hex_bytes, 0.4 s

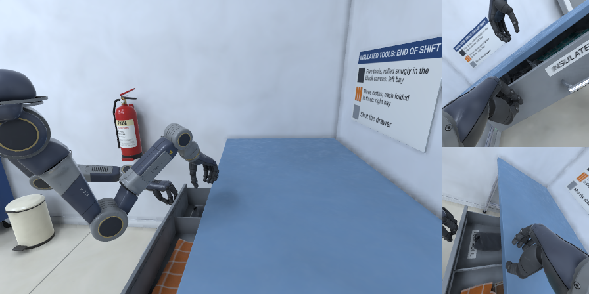R -87 379 790, -4 100 3, 60 -1 80, 40, tips 15 19 124, 21 74 125, 4 75 125, -13 74 122, -27 77 110. L -233 535 899, 46 88 -10, -88 47 9, 0, tips 14 -48 117, 25 -52 126, 4 -49 124, -13 -51 122, -27 -53 110. Base. Camera 1282, -1 30 95, 100 4 0

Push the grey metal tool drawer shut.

800800800800800800949800800800800800800800800800800800800800800800800800800800800800FF07F27F78097F38147F780080080080080080080080080083F797800
